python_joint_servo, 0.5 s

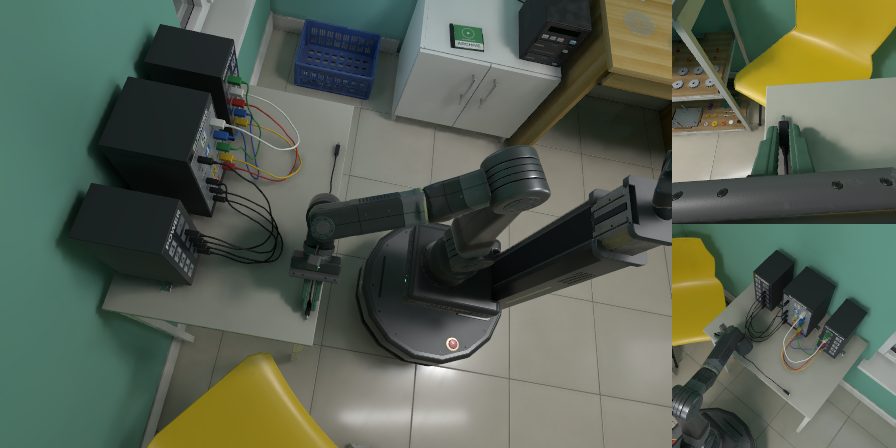R joints -17 20 84 52 70 -91, 469 259 801, -3 76 -64, 100 4 0, 11. Torso joints 127. Base. Camera 486 435 1754, -4 -37 -93, -98 -17 11
arm.servo_j([-0.303, 0.342, 1.469, 0.907, 1.219, -1.592])
arm.gripper.move(0.011)
torso.move(0.127)
base.move(0.000, 0.000, 0.000)

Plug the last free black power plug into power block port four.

arm.servo_j([-0.300, 0.210, 1.423, 0.822, 1.121, -1.256])
arm.gripper.move(0.000)
